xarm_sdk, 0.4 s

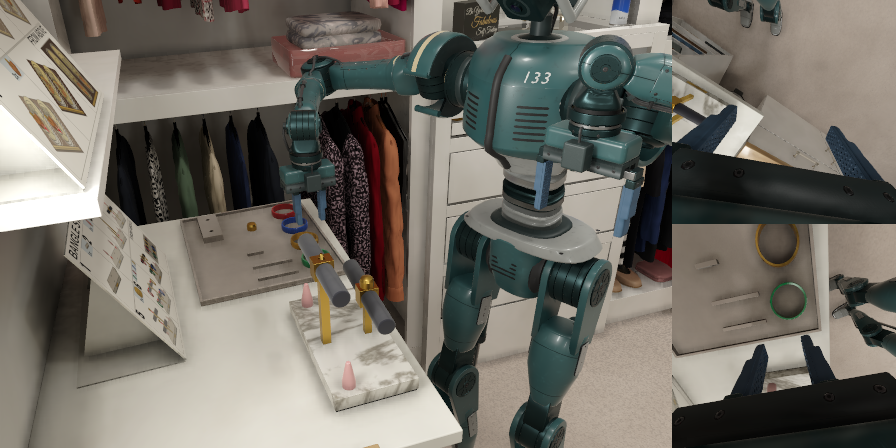R 355 -312 143, 0 1 -100, -95 33 0, 42. L 308 267 338, 0 0 -100, 0 100 0, 110. Base. Camera 1034 617 710, -56 -69 -46, -77 64 -4
right.set_servo_cartesian([355.0, -311.8, 143.0, 179.7, 0.4, -109.1])
right.set_gripper_position(323)
left.set_servo_cartesian([308.1, 266.6, 338.0, -179.9, 0.0, -179.9])
left.set_gripper_position(850)
base.move(0.0, 0.0, 0.0)

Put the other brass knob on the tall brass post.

right.set_servo_cartesian([352.3, -412.9, 117.3, 179.9, 0.4, -92.9])
left.set_servo_cartesian([308.2, 266.6, 338.0, -180.0, 0.0, -179.9])
